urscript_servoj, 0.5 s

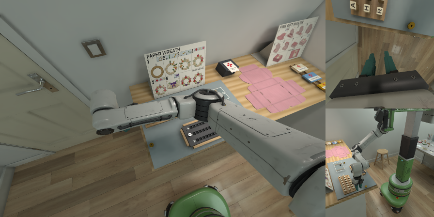R joints 14 54 -90 102 54 -97 -24, 745 288 143, 0 0 -100, -94 -35 0, 28. Torso joints 586. Base. Head -20 61. Camera 504 173 670, 46 -17 -87, -34 -94 0
servoj([0.2394, 0.9420, -1.5769, 1.7879, 0.9502, -1.6925, -0.4159])
rq_move(180)
set_torso([0.586])
set_base([0.000, 0.000, 0.0000])
set_head([-0.3506, 1.0633])

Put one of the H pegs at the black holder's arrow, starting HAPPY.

servoj([0.4599, 0.9009, -1.5744, 1.7486, 0.9093, -1.6833, -0.3237])
set_base([0.000, 0.000, 0.0001])
set_head([-0.3482, 1.0632])
